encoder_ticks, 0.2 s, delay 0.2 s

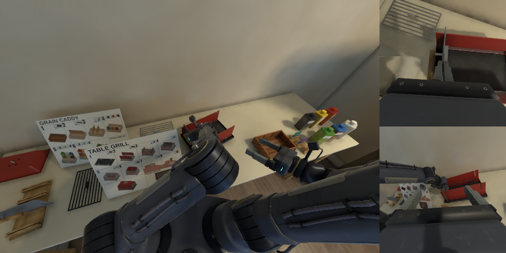R joints 73 -5 -1 137 61 84 48, 291 -300 332, 77 59 -23, 52 -79 -32, 110. L joints 108 -77 133 88 -1 30 -106, 513 -74 129, 52 24 -82, 41 -91 0, 2. Torso joints 581. Base. Camera 48 -11 789, 63 -7 -77, -11 -99 0
2877,1996,2038,3602,2748,3006,2590,110,3275,1171,3564,3048,2037,2386,848,2,581,0,0,2048

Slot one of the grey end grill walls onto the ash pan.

2877,1997,2038,3602,2748,3006,2590,110,3275,1165,3563,3044,2036,2389,849,17,581,0,0,2048
